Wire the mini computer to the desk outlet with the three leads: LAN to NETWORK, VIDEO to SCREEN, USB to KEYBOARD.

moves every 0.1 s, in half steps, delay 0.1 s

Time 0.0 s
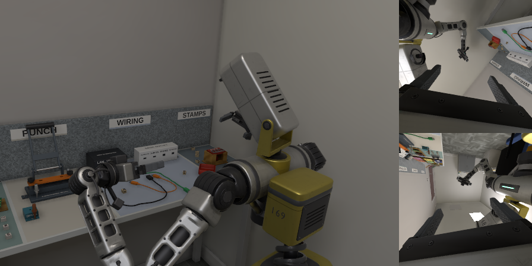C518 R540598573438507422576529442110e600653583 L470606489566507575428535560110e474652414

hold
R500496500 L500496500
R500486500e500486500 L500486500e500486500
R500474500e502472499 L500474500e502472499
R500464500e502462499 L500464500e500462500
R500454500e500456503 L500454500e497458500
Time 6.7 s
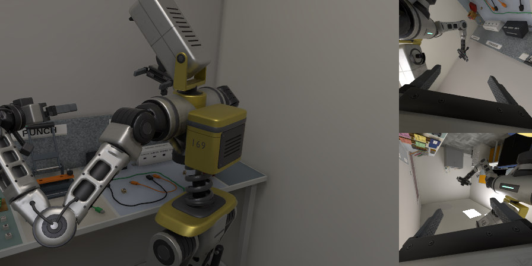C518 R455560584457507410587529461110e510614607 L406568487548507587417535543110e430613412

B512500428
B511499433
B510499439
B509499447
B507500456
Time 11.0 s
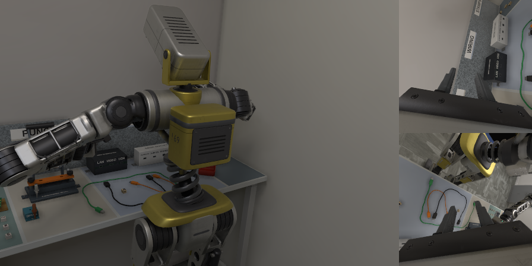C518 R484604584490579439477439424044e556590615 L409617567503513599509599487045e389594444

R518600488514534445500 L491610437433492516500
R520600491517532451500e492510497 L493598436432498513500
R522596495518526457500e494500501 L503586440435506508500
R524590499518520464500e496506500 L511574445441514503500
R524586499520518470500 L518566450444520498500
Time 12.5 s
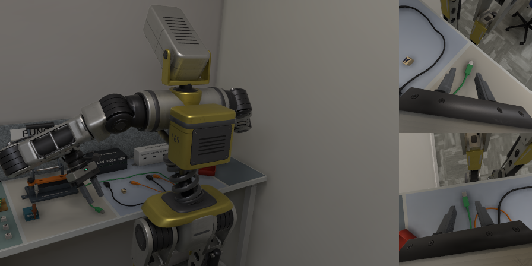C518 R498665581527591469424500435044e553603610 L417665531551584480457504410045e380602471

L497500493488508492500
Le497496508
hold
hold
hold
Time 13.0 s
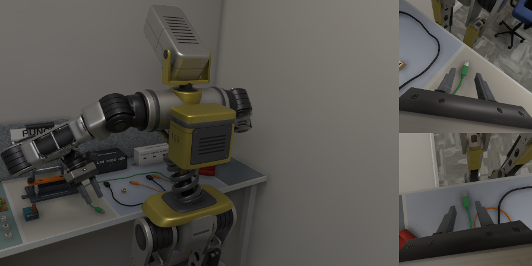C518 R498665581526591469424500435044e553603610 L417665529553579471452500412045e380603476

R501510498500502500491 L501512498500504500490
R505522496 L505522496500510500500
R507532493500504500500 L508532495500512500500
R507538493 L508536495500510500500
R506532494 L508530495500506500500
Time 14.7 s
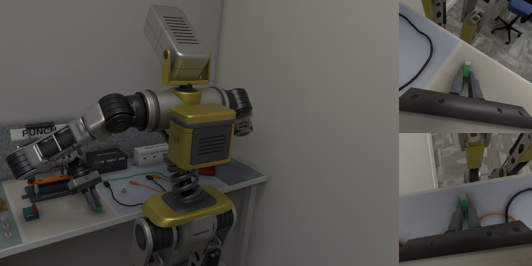C518 R499672579526592469423500436013e554606608 L419671528551579467445500417014e382608478

R483452544508450510500 L496424543500498500500
R480466554508434510500 L497432564500486500500
R481484552507426512500 L495450578500470500500
R482494550506424513500 L493468569500448500500
R483496549505422515500 L494484553500430500500
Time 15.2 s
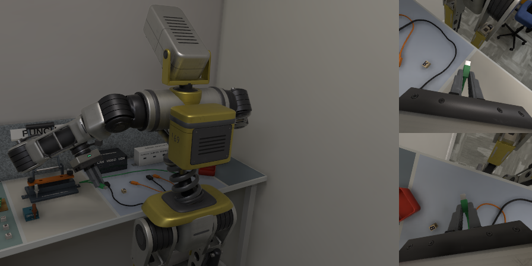C518 R495663591527596490467500405013e550599613 L418655544555580475459500409014e380605485

R485494550503422514500 L492492545501422498500
R488494552500422512500 L492494545501420498500
R490490553496422509500 L492496545500420500500
R494486551497420508500 L491498544500420500500e498484458
R495484549500420504500 L491500544500420500500
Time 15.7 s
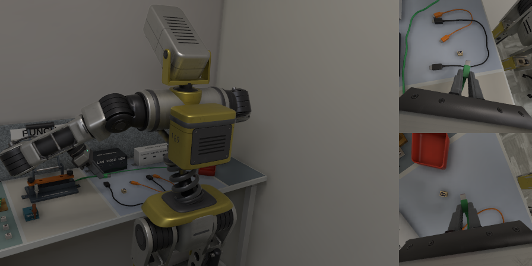C518 R491661606517598507540500408013e551593615 L416653556557580520532500405014e380603475

R497482548500420500500 L493502543500422500500
R501478550501422498500e515462507 L495502544500422500500
R501478550504422498500e518464505 L492504545500420500500
R502482549508420495500 L495506544500420500500
R502488552510420495500 L498508544500420500500
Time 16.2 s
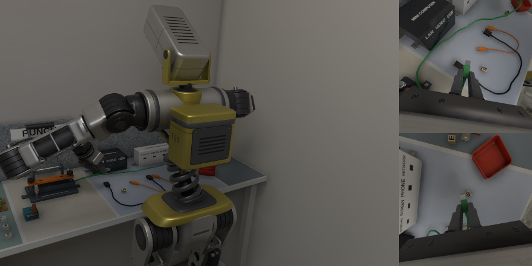C518 R491656619507598518592500461013e556584617 L414654569528580553588500453014e381603469

R501496553513422499500 L498512544500420500500
R500504552513422501500 L498516544502418501500
R499514549515422503500 L499518542502418501500
R496524550515424503500 L500522540500420500500
R489536557514438504500 L496530547500428500500
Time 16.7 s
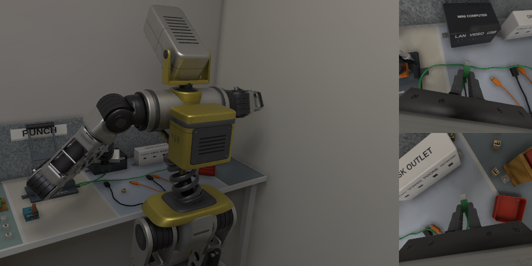C518 R491657633489595530594500534013e564580615 L414658580484579559596499526014e395623479

R483542563512456508500 L492534552499442502500
R482536550508476505500 L487530542499468502500
R484524532 L486520529500490500500
R489510514 L489510514
hold
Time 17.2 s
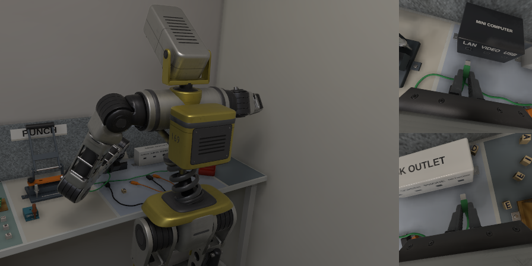C518 R487665646477592533581500559013e563583615 L412665591465580549581500558014e411633495

hold
L500500500
R500500500
R497500508 L494500506
R494500513 L489500510502500501500
R491502518 L487502513
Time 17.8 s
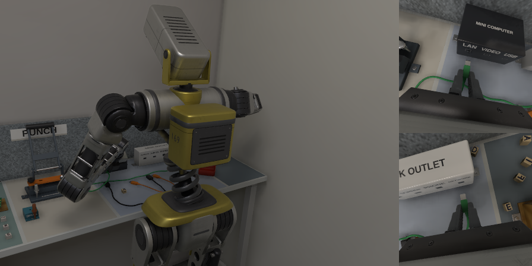C518 R486665647477592533581500558013e562583615 L411665592465579550582500558014e410633496

R490502520502500501500 L486502515
R490500520 L486500515
R490500515 L489500514
R489500514 L489498514
R490500515 L487500516
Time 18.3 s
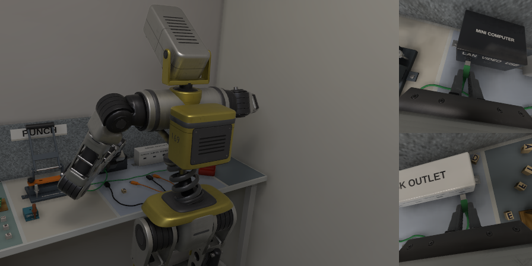C518 R484666652476591533581500558013e559584616 L407665596465579550582500558014e410632499

R491500513 L488500518
R491500513 L489498517
R489500517 L493498515
R488500518 L496500509502500501500
R486500522e482496505
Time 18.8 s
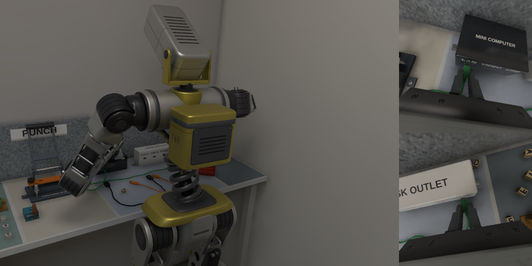C518 R482666655477592532581500558013e556584617 L405665599465580549581500558014e410631502

R485500524
R487500520
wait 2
L494500513
L489500517
L487500520
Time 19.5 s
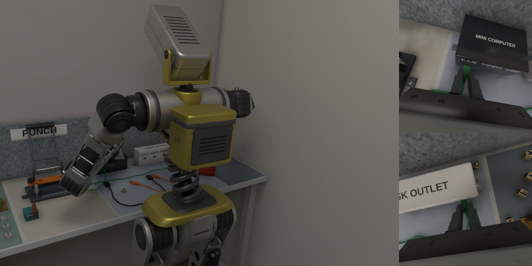C518 R481666655477592532581500558013e554583617 L405665599464580549581500558014e410631502

L486500522
hold
hold
R492500512 L493500510
R497500505 L498500503
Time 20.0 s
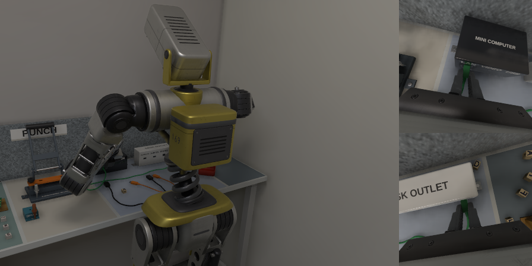C518 R481666655478592532581500558013e554583617 L404665600465580549581500558014e410631503

R501500498 L503500499
R503500495 L505500496
R503500495 L506500494
hold
hold
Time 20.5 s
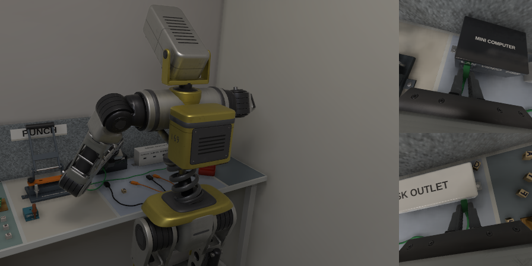C518 R481666655476591533581500558013e556583617 L404665600464579550581500558014e410632502

R501500498500500500518 L504498498500500500518
R501498498 L503496499
R502482497 L503484495
R502468489 L507474485498500499500
R495458463 L519462467497500498500
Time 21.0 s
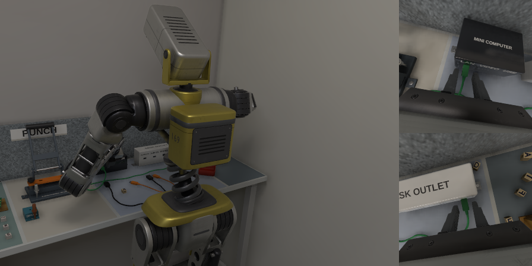C518 R482663655476591534581500558031e556583617 L405663599464579550581500558032e410631502

R485458435 L531456448493502496500
R475472420502500501500 L536464433490502493500e490500472
R465488413503500502510 L540476423488502492510e491502466
R461500408503498502500 L543488418487502491500
R461504408503498502500 L543498418487502491500
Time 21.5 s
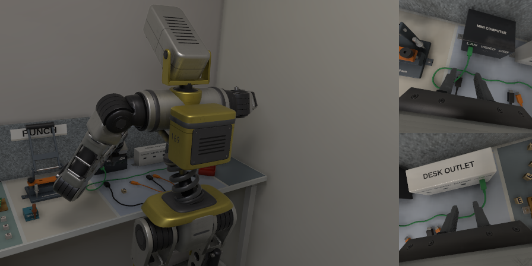C518 R475656635475590535581500558041e557581617 L414654582469584545582500557042e408632495

R463506410502500504500 L537512428490502493500
R460506410502500504500 L529524445493502496500
R460508410 L515528469
R461512413502500501500e433528497 L504526491
R464522422503500502500 L500516500
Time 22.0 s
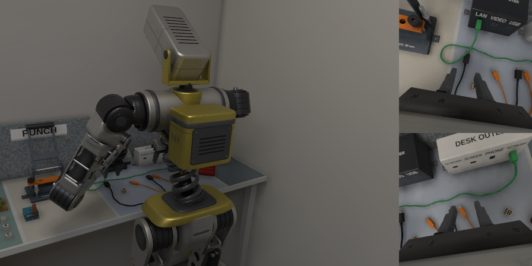C518 R465657610473589537581500559041e545588618 L422658568474588540583500555042e409633483

R469530437
R481532466 L500502500
R491530492
R496518500
hold
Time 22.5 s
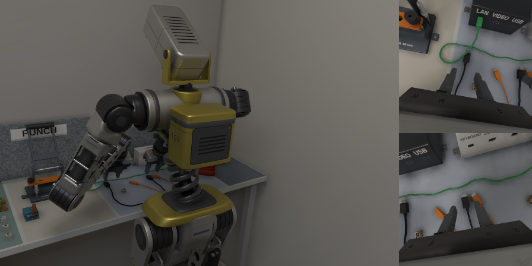C518 R459665599472588538581500559041e533596615 L422660568474588539583500555042e410633482

R500500500
hold
R502502501500498500489 L500500500500500500490
R499510502 L498508503
R496520502500496500500 L495520508
R493530503 L491534513500504500500
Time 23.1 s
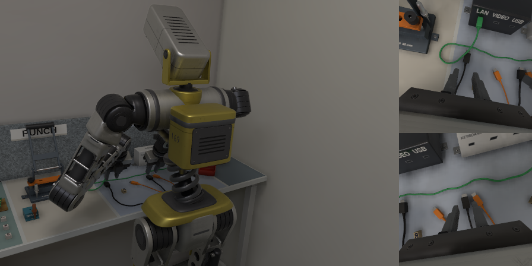C518 R459666599472588538580500559030e533596615 L422660568474588539583500555032e410633482

R494536506500496500500 L487542516500506500500
R495530504 L486548517
R496520502500500500470 L487546520500502500500
R499510502500500500500 L487532525
L483514527
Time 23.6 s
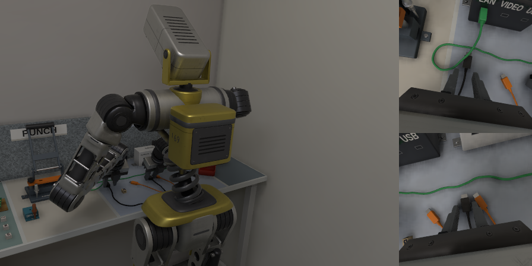C518 R457674600471588537579500561027e532600613 L418672572475588540585500553032e410633483

L485506524
L490506515
L495504508
L498504503500502500469
hold
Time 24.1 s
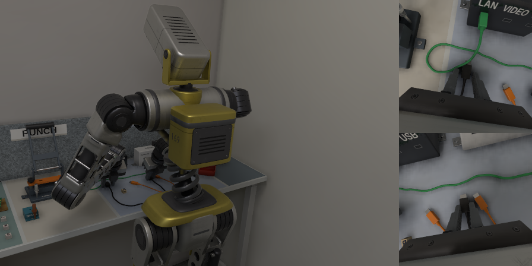C518 R457674601470588537579500562018e532600613 L415674577475588540585500553032e410633486

L499504502500500500500
hold
hold
hold
R499484502 L513492491e497500498
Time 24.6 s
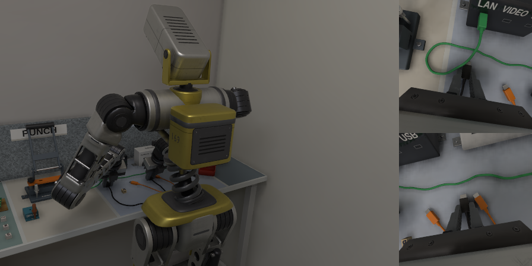C518 R457674601470588537579500562018e532600613 L415674577475588540585500552019e410633486

R501462503 L525478483
R502432511 L531448475500498500500
R508414524500502500500 L529424473
R522420547 L509410494500496500500
R534442569498504499500 L490408522
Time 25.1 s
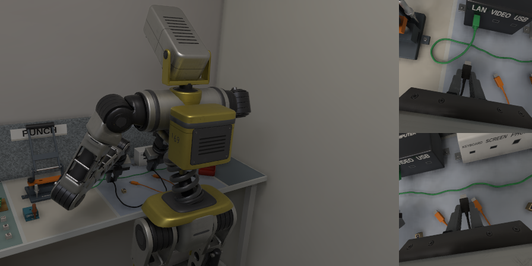C518 R458661603471588537579500561018e535592617 L421663573475588540585500553019e410633485

R537482583 L501432558498496499500
R534520588500504500500 L520466584498494499500
R517546580 L527506591499494502500
R500556567 L521538582500494500500
R487544546 L500564559e514498526
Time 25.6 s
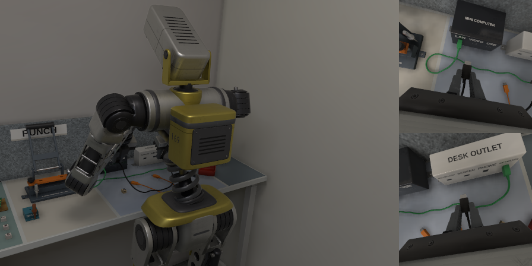C518 R466659625472588538581500559018e548586618 L424650589473589538582501557019e414632507

R485526531 L481574537e501500503
R489510514 L477558525e498500499
L480534520502500501500
R500500500 L490514512
hold
